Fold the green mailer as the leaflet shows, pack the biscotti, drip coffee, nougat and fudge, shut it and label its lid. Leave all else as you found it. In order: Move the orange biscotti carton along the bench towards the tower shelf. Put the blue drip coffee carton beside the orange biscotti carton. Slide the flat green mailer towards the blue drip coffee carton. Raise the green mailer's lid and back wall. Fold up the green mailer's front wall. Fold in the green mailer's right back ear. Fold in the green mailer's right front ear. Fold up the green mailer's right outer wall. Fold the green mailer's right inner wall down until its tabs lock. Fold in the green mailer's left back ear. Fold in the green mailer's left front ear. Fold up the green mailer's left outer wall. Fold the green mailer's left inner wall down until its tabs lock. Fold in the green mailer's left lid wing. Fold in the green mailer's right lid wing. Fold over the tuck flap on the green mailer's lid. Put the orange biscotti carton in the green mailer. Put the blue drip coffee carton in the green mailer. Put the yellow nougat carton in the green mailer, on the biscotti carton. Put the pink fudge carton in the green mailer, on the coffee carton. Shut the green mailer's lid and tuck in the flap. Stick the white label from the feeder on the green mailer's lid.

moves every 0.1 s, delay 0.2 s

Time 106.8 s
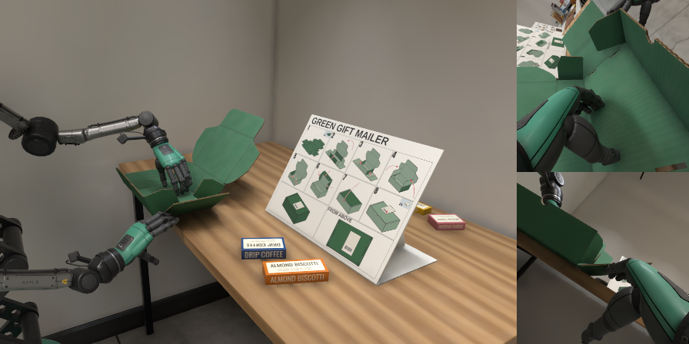C519 R439622486556545569528411536096t515488623i521605624m504605625r488607621l472604602e349590396 L432615552510599506435502576077t513500624i521408625m504407625r487405622l472404607e333577559

R493479514491493507500m500499500
R493478516491496507500i501504499
R495475517491502507500i502505498
R499471516491509506500i502505498
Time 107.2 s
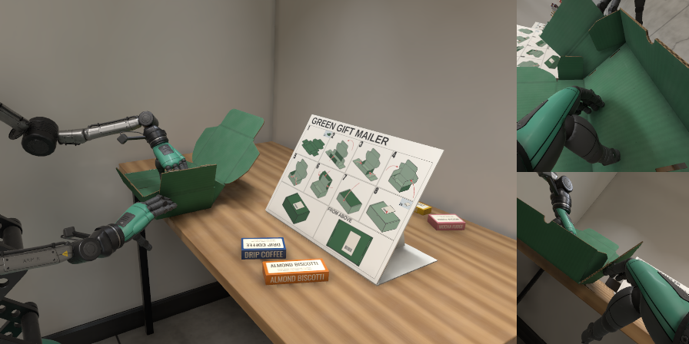C519 R436614490545559567532419550096t515488623i520603625m503607625r488607621l472604602e355584385 L432615552510599506435502576077t513500624i521408625m504407625r487405622l472404607e333577559

R499469518491516506500i502505498
R498469520490521506500i502506498
R495472524489525506500i502507497e462529568
R494476527488528506500e471524577
